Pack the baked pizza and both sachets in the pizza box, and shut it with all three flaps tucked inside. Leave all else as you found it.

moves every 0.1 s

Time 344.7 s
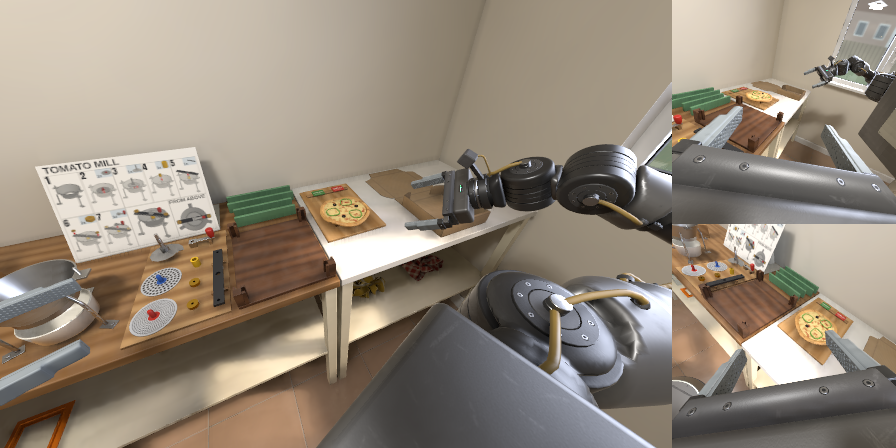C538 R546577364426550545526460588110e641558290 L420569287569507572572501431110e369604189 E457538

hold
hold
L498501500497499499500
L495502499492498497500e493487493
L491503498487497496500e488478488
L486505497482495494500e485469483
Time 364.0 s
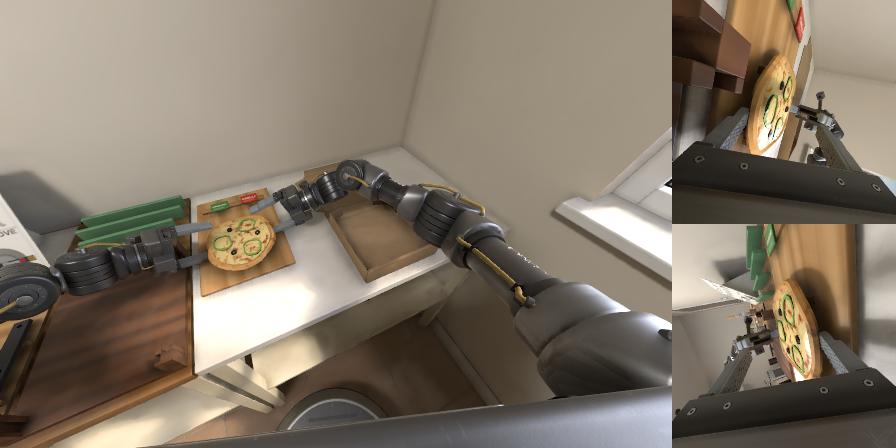C547 R449615356410534473530594517088e557584330 L421615340570533563529406517087e345568243 E495547

R493502496501500499500 L508501505500500501500
R498507498503500494460 L503506501497500506460
R503510501505500492470 L498509499495500509470
R504511501505500491462 L496512497495500509462
R506512503505500492500 L495512497495500508500
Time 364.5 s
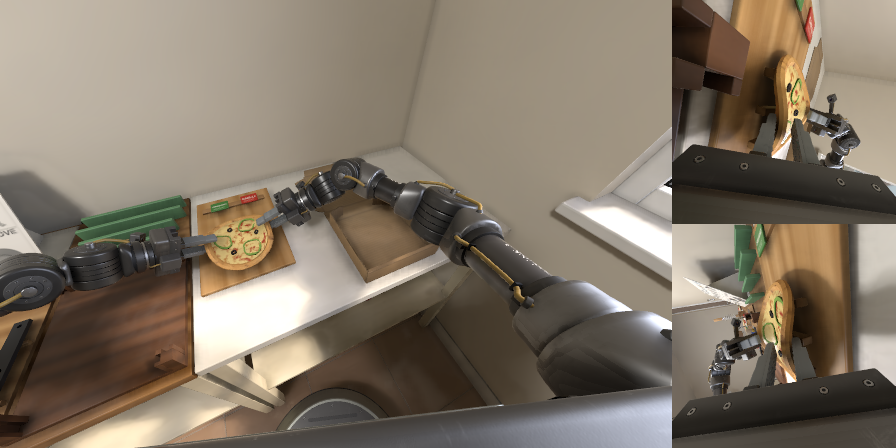C547 R448619356414544475539589522016e555582330 L421619341566544561539410522015e346568246 E495547

R505511503504500493500 L495512497496500507500
R504508502 L497507498
R502502501501500498497 L498503499499500502500
R501500500500500499493
hold
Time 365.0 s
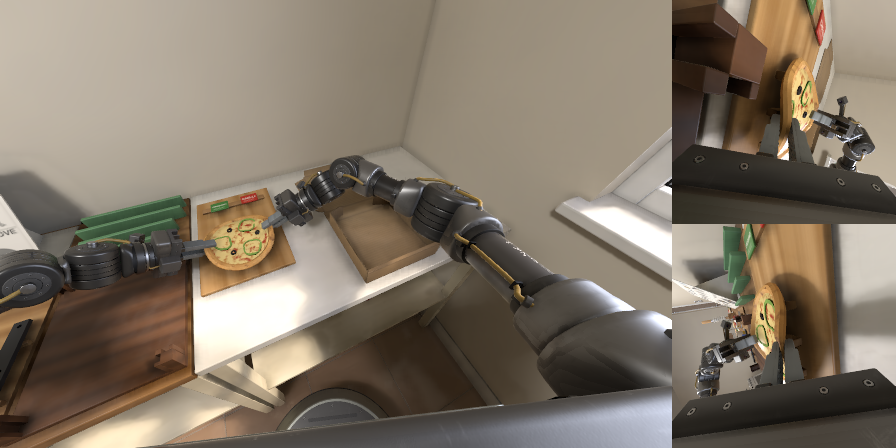C547 R450621357416549477544586525005e555580331 L420621340564549560543413525013e346567247 E495547

R500500500500500500508
R500500500500500500497 L500500500500500500497
R500500500500500500497 L501500500500500500496
R500500499500500500497 L501500500500500500508
R500500500500500500497 L500499499500500500497
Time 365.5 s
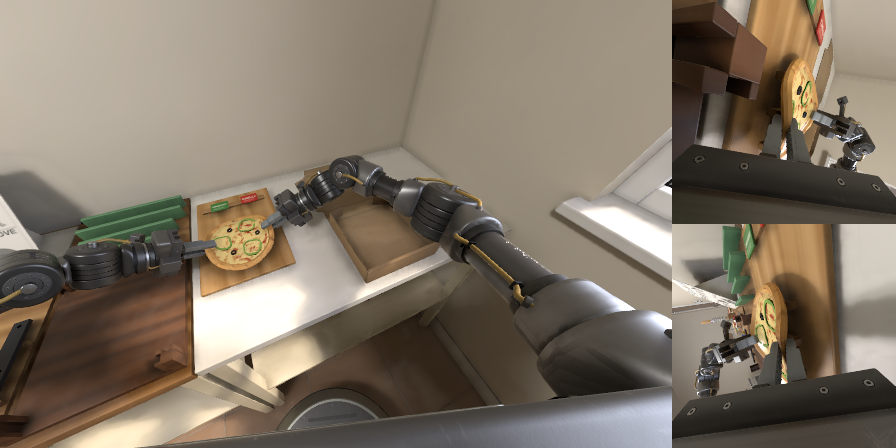C547 R450622357416549477544586525010e555580331 L420622340564549560543413525008e346567247 E495547

R501500500500500500497 L500499499
R501500500500500500497 L500499500500500500497
L501500500500500500497
hold
L500500500500500500497
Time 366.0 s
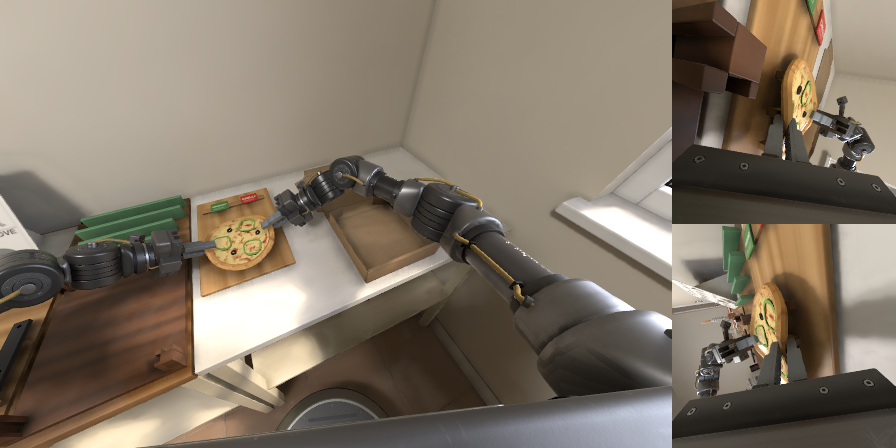C547 R450622357416549477544586525005e555580331 L420621340564549560543413525002e346567247 E495547

hold
hold
hold
R499498500501500498500 L501498500499500502500
R499494499503500494500 L501495500497500506500
R498488498505500490497 L502489500495501510500
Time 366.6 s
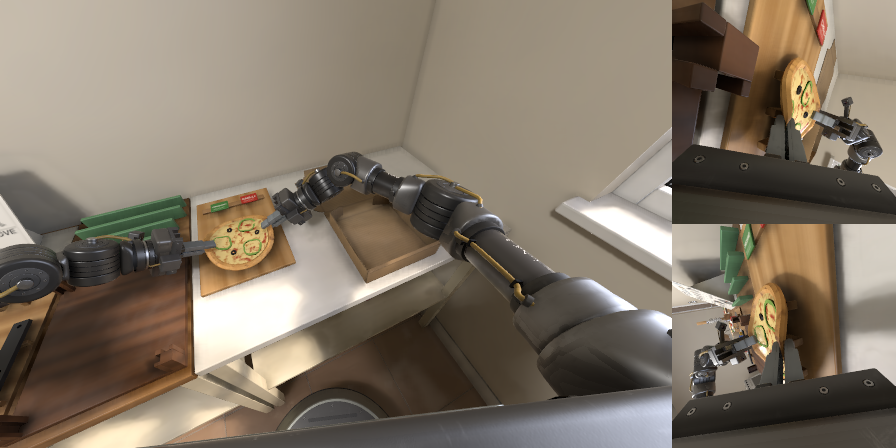C547 R449620357419554478548584527005e554578331 L420620340561553558547416527001e346566247 E495547

R498483498507500488500 L502482500493501513500
R498479498507500488500 L502478501493500513500
R497479498506500490500 L502479501495500511500
R498484499503500493500 L501484501497500507500
R499492500 L501492500498500504500
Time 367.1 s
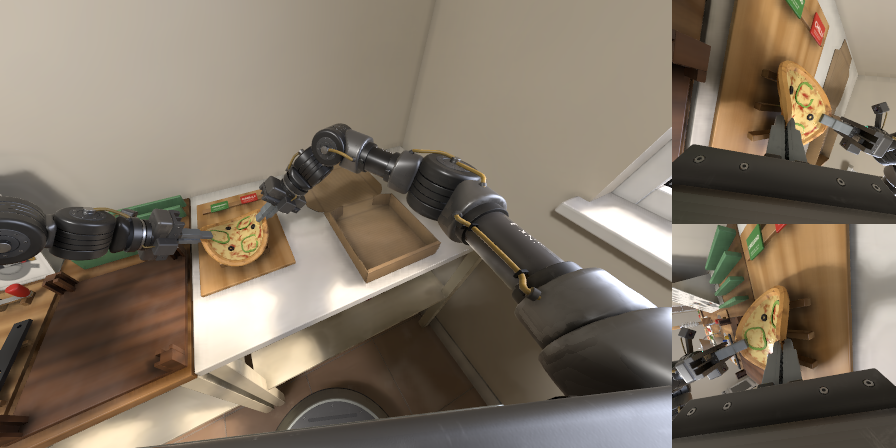C547 R448612356428568483560572534002e550566333 L421612340551567553560428533001e347560254 E495547

R500497500500500499508
hold
R501499500500500500508
hold
hold
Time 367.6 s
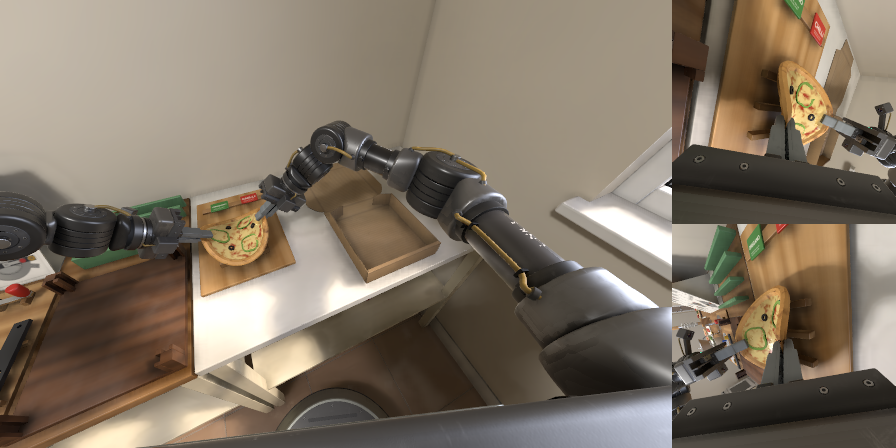C547 R448612356429568483561572534003e550565333 L421612340551568553561428534001e347560255 E495547

R500500499
hold
hold
hold
R511495501501500500500 L511494501
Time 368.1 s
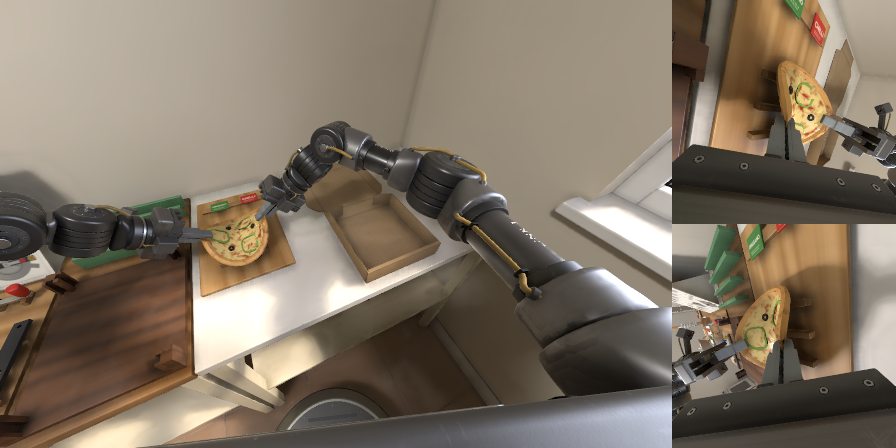C547 R448612356429568483561572534003e550565333 L421612340551568553561428534001e347560255 E495547

R524490502501501499500 L524489502500500501500
R540485504501501499500 L540485504499501502500
R550485504501501498500 L550485505499501503500e518489544
R556488505502501498500 L556489506
R557493504502502498500 L557494505500500503500
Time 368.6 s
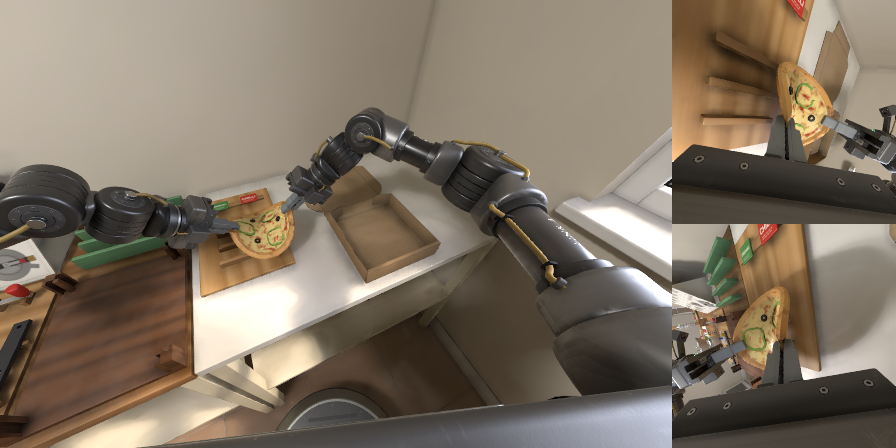C547 R469606358430570487563569535003e567563335 L442606343549570552563430534001e354557271 E495547

R557497504501502499500 L557498505
R558499504501502499500 L558498506500500502500
R559500505501501499500 L559499506500501502500
R559500505501502499500 L559499505
R558499504501502499500 L558499505500500502500e554489546
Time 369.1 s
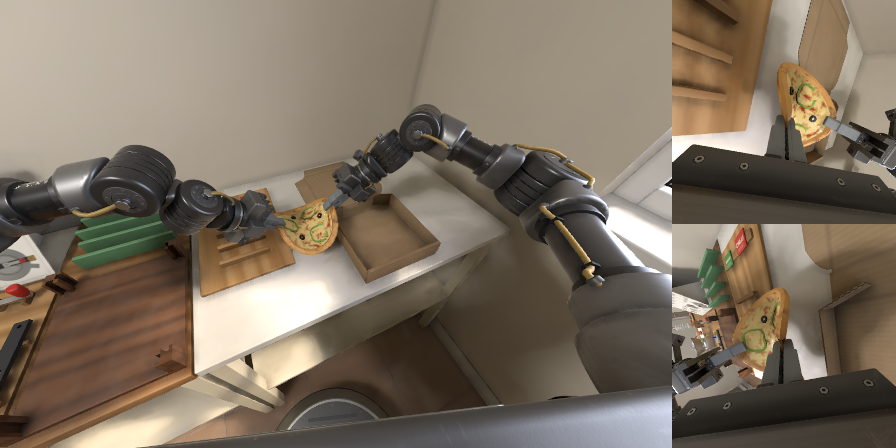C547 R497606361431572491566568533003e592564331 L470606346547572551566433534001e374555297 E495547

R558500504502502499500 L557499505500500502500e557487542
R558499504502501499500 L557499506e558487537
R559500505501502499500 L557500505500501502500
R558499505501502498500 L558499506500501502500
R557500504501502498500 L557500505500501502500
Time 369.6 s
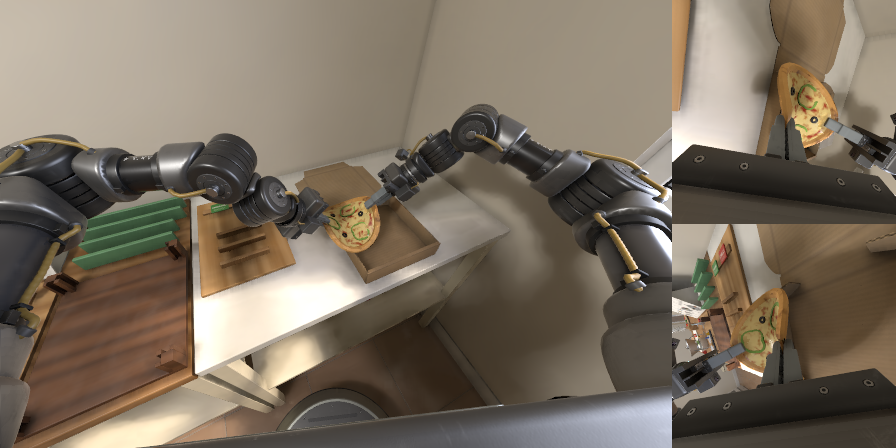C547 R525606363432573495568565533003e613563323 L498606349545574550569435533001e402550315 E495547

R556502504502501497500 L557502505500500502500
R553506504501501497500 L553506505499501503500
R544509503501500497500 L544509504499501503500
R532510502 L532509503
R517506501501500498500 L517506502500500501500
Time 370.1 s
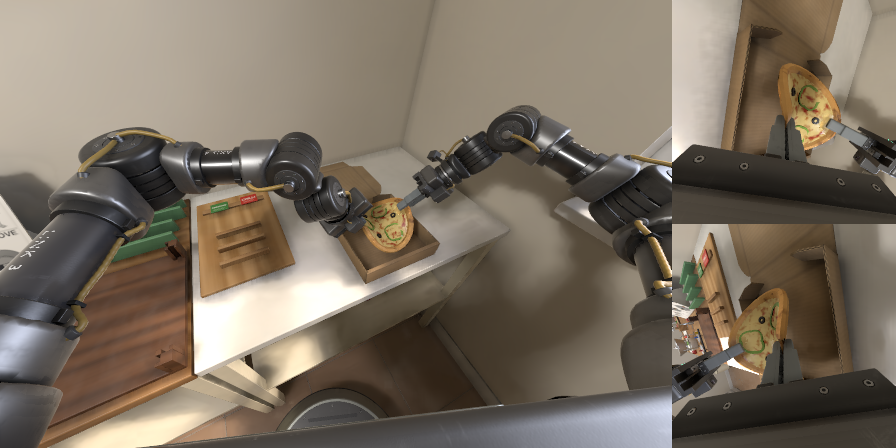C547 R547609365435576497570562534003e624561315 L519609352543576549571439534001e427550321 E495547

hold
hold
hold
R499500500
hold
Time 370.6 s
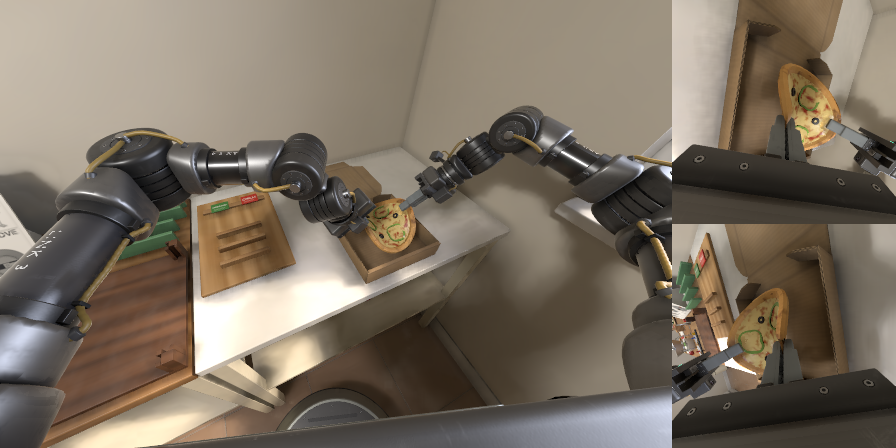C547 R547610365435576498571561534003e625561315 L520610352542576549572439534001e430550321 E495547

hold
hold
hold
hold
R500501500 L500501499
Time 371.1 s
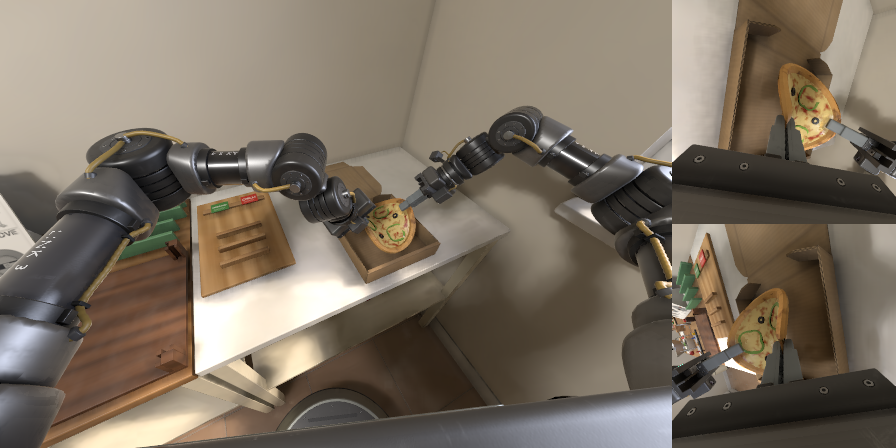C547 R547610365435576498571561534003e625561315 L520610352542576549572439534001e430550321 E495547

R500508500 L500507500
R499516499500500499500 L500515500499500501500
R498524499501501498500 L500525500499500502500
R498528499501501497500 L500529500499500502500e504514501
R499527499 L500527500499500502500e504514500
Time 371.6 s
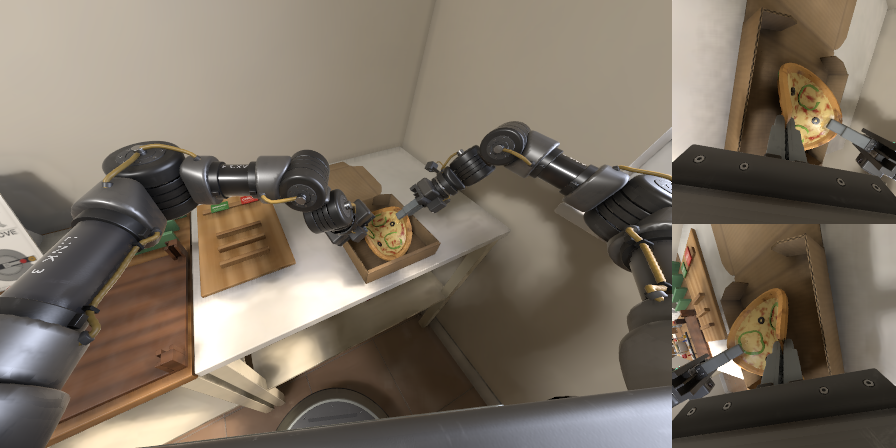C547 R547619365437578499573559534003e625565315 L520619352541578548573441534001e431555321 E495547

R499523499501500498500 L500522501499500502500e504512500
R498518499 L501517500
R498516499501500499520 L501516500500500501520
R499509499 L501509500
L500504500
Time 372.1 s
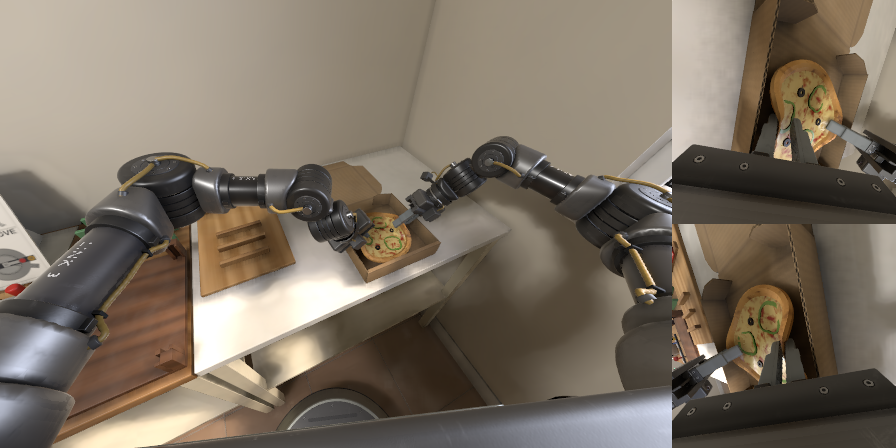C547 R546626365439579500574558534014e624569314 L521626352539579547574442535021e432560321 E495547

R500500500
hold
hold
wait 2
R501499504503500494500 L500500496497500506500
R501499508506499488500 L499499492494500512500
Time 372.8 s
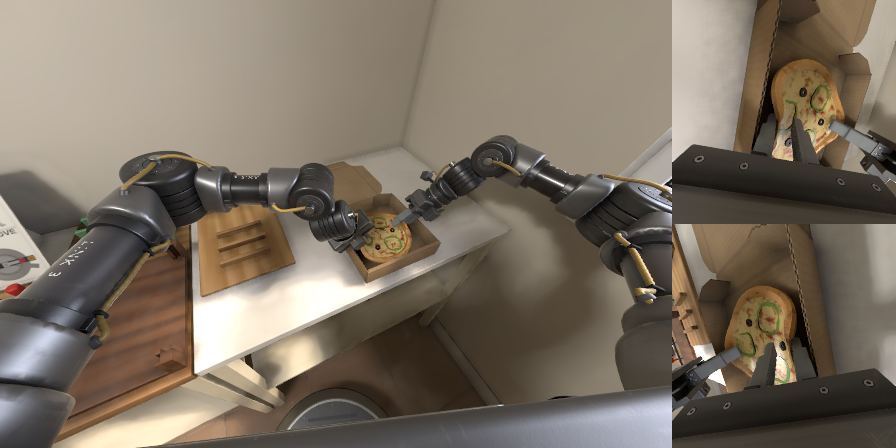C547 R547626366442581502576554536023e624568315 L521626351536582545576446536021e434559322 E495547

R501498513508499483500 L499498487492500517500
R501499516508500481500e478478518 L499499483492500519500e543469496
R499500521509500481500e474473520 L500499479492500519500e549465493
R498498523509500482500e472470519 L501498478492500518500e548465490
R500490518506500486500e478470514 L500490482494500513500e537465489
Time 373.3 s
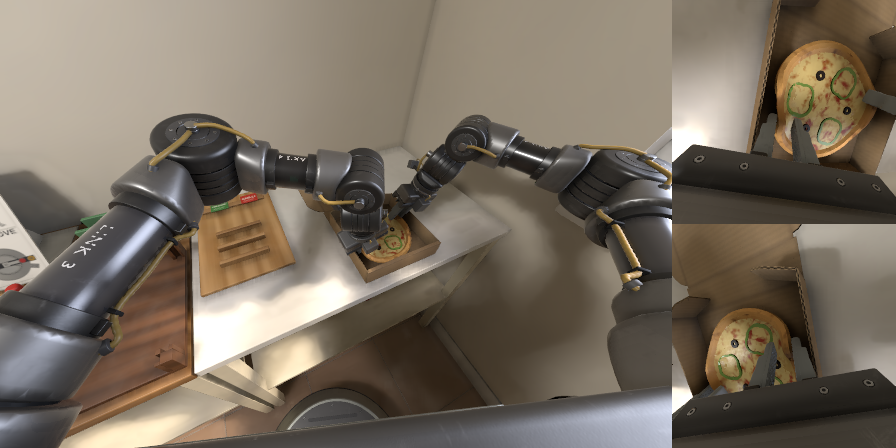C547 R546626375468594514588524542023e613558323 L520626343510594533588476541021e454545320 E495547

R502480511504500492504e487470507 L498480489497500508507e519463490
R503472504e497471500 L494466498499500502500e501456491
R503467500500500501504e502470496 L489458505501500498510e486457493
R503465497498500503500e506474494 L476461514503499499500
R504469495499501504500 L463472520504499501505
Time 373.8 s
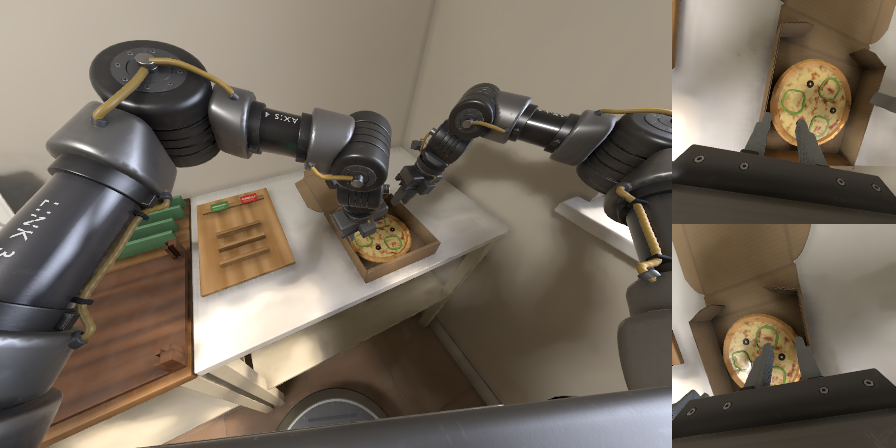C547 R548612376470594515588522542030e611544324 L514610345507594534588478541039e454526316 E495547

R507483496506501501500 L453484526504499504500e469476496
R511498499514501498496 L449490528504500506504e470478496
R513506500519501497500 L448493527505500507500e471485497
R514506501521502497494 L448494527505499507505e469493499
R513506501521502497500 L448496527505499507500e471495498
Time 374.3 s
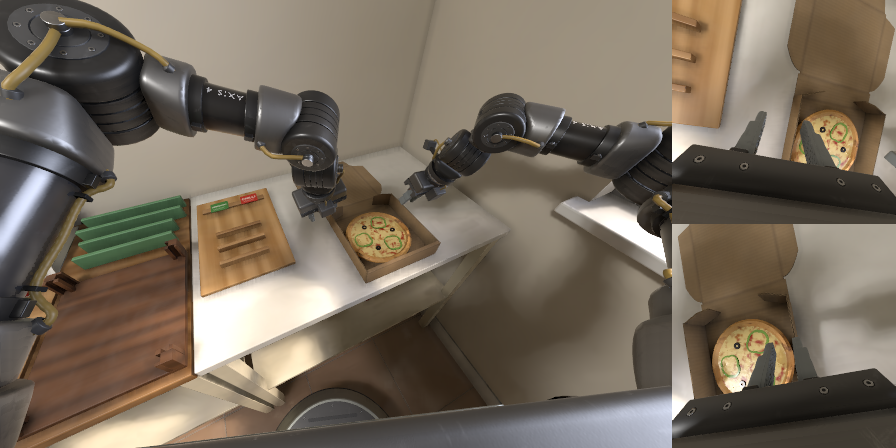C547 R553611376473588539590508544024e622545317 L490605357498591541590484541048e439519315 E495547

R512505501520502497500 L447495528505499507505
R508503500513501498500 L447494528505499507500
L448494527504499506504
R500500500 L447494527504499506500
L446495528505499507505
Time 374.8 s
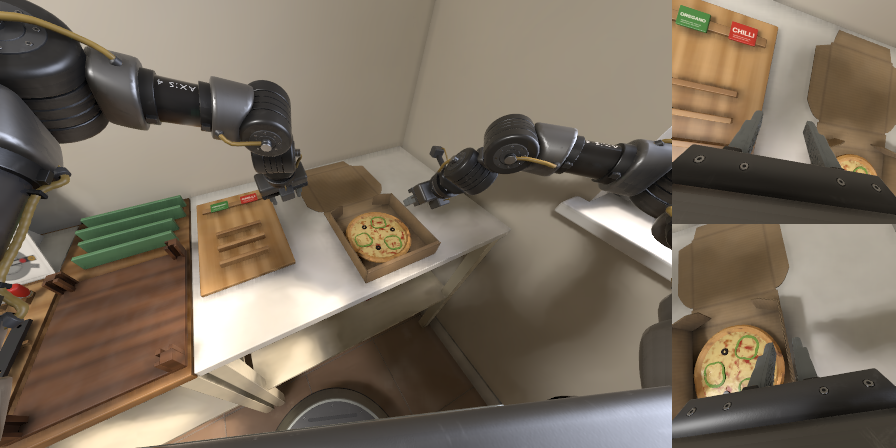C547 R556612376475582552590500543024e628548313 L464603370487587547591491541062e425517313 E495547

L447494528505499507500e477498495
L449494527505499507504e479498495
L449495527505499507500e479501496
L450499527505499507503e480506498
L454510526504499506500e483512500
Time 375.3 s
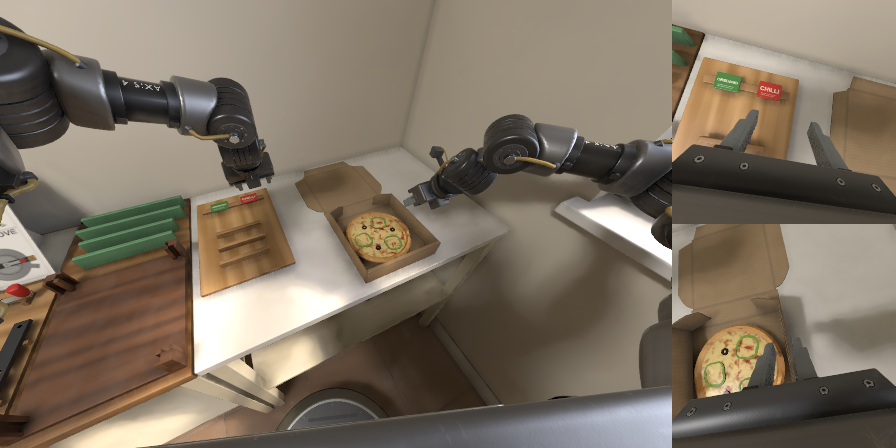C547 R556612376475582552590500543024e628548313 L439601383477581554591498542069e414518311 E495547

L461521524503500505500e486520504
L474532518502500503500e487532508
L486535513e491534509
L494526506
L498511502501500500500
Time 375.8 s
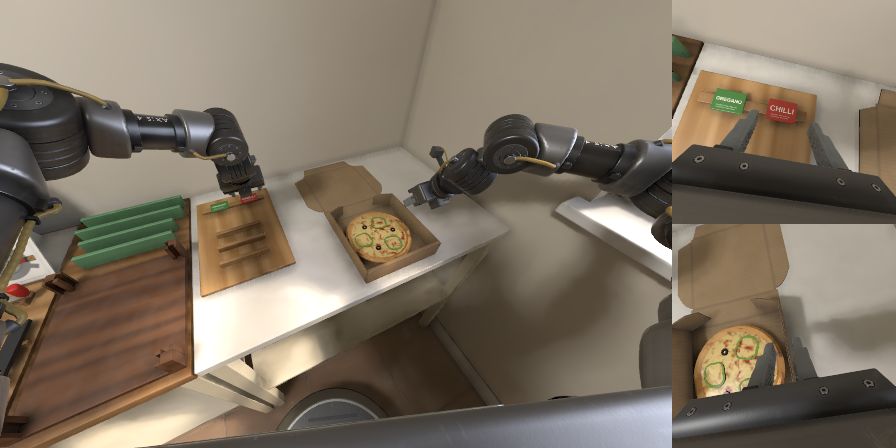C547 R556612376475582552590500543024e628548313 L429614390474579555591501542069e409530314 E495547

hold
hold
hold
L498508503500500500497
L496516506500499500496
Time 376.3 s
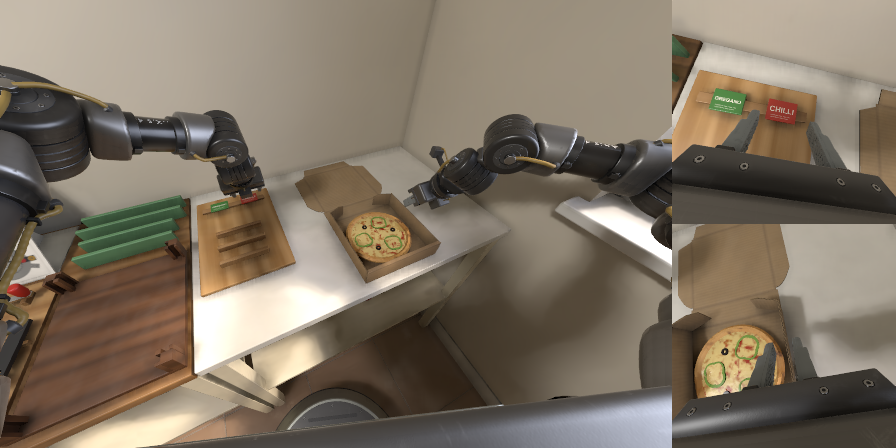C547 R556612376475582552590500543024e628548313 L429616391474579556591500542065e409531314 E495547

L495523507
L496522508500500500497
L496522507500500499500
L495520507
L496513504
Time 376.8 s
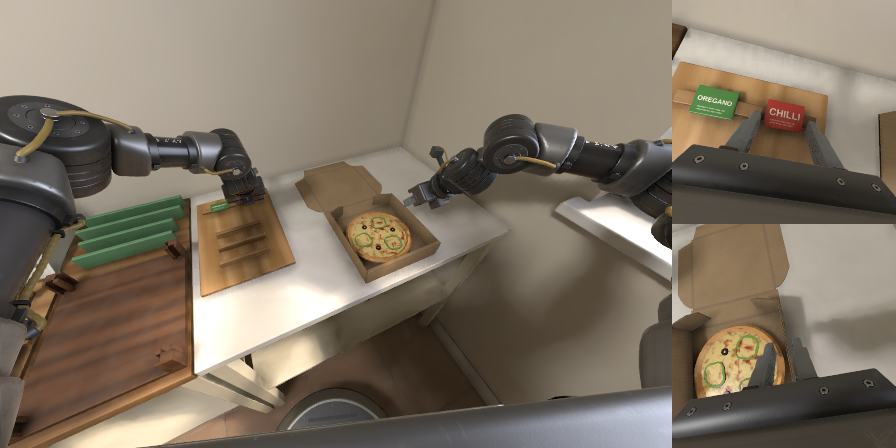C547 R556612376475582552590500543024e628548313 L427627394474579555590500543062e410539316 E495547

hold
L500500500
L500500500501500500497
L500500500
L500500500500500500497
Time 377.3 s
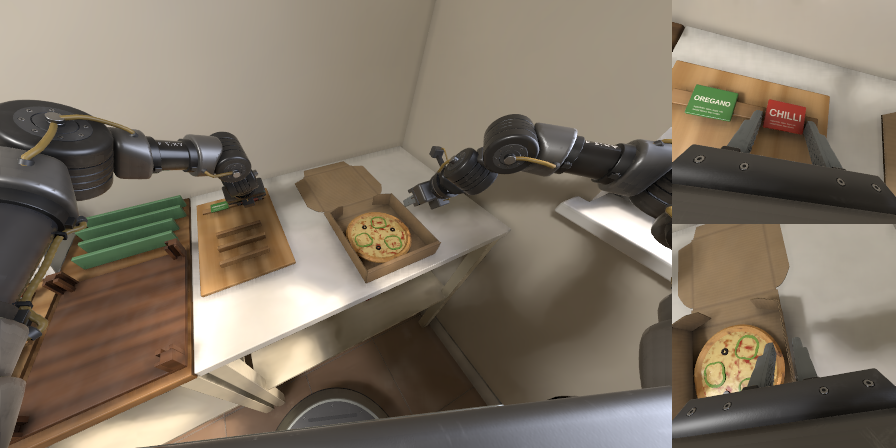C547 R556612376475582552590500543024e628548313 L426627394474579556590499543057e409541316 E495547

hold
L500500500500500500497
hold
L500500500500500500497
hold
L500498499
L501487499500500500496
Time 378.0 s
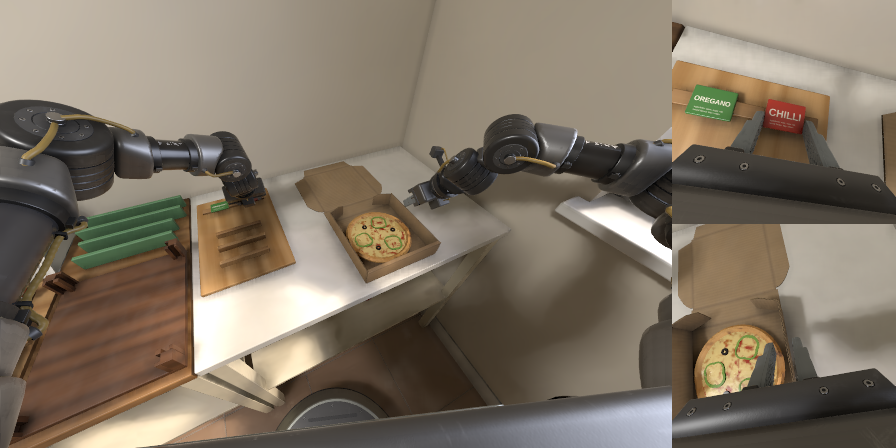C547 R556612376475582552590500543024e628548313 L427627394474579556590500543054e409540316 E495547

L501475498500500500508
L501467497
L501468496
L501479498
hold
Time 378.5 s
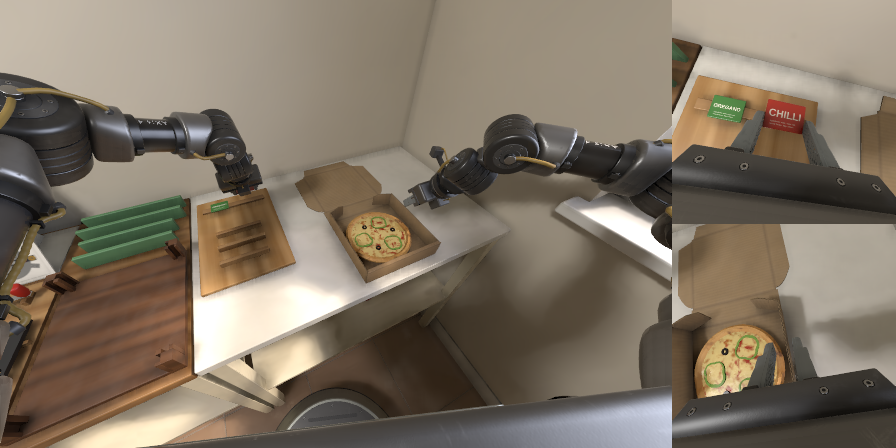C547 R556612376475582552590500543024e628548313 L427614393474579556590499543054e408532314 E495547

L500500500
hold
hold
hold
hold
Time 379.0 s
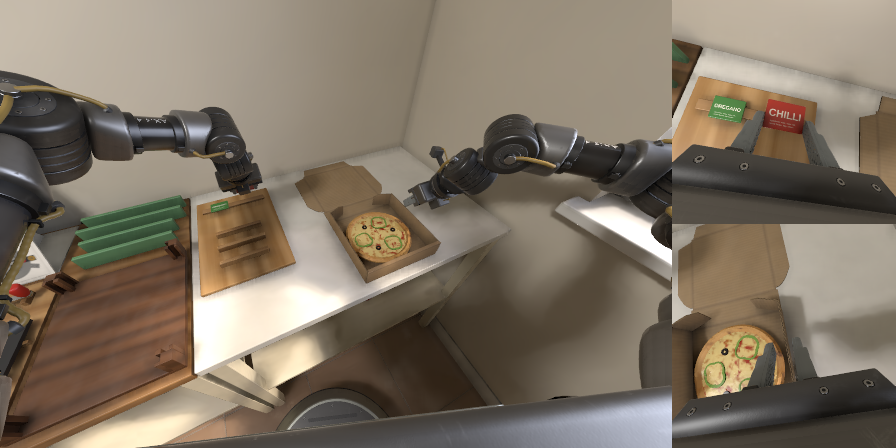C547 R556612376475582552590500543024e628548313 L427614393474579556590500543054e408532314 E495547

hold
L505488499500501500500
L513478496500504500500
L531475491499508500500
L547483485499513500500
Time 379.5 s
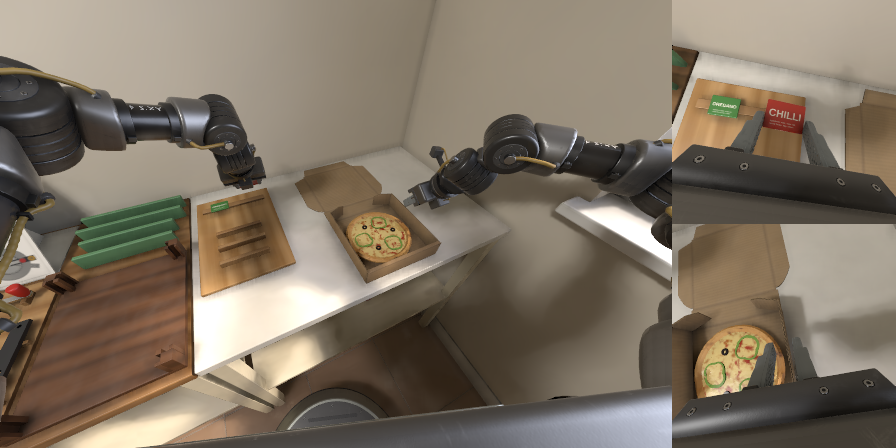C547 R556612376475582552590500543024e628548313 L435607391478579557593500536054e409528313 E495547

L557492483499515500500
L559498482499516500500
L559502482498516500500
L559502481498517500500
L560502481499517500500e526497504
